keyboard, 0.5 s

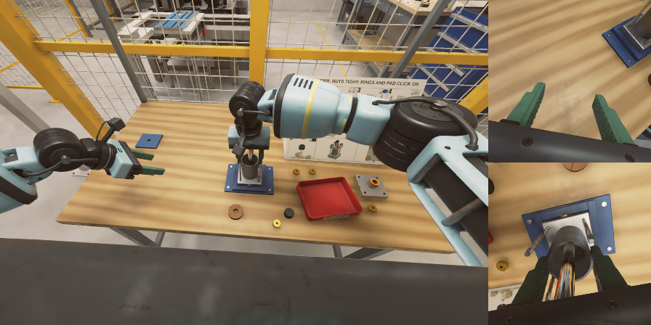R 18 446 363, 4 100 -1, -100 4 7, 55. L -272 432 337, 48 77 42, 66 0 -75, 64. Base. Camera 557, 0 78 62, 100 0 0

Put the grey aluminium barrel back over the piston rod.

R> f4 j3 x10
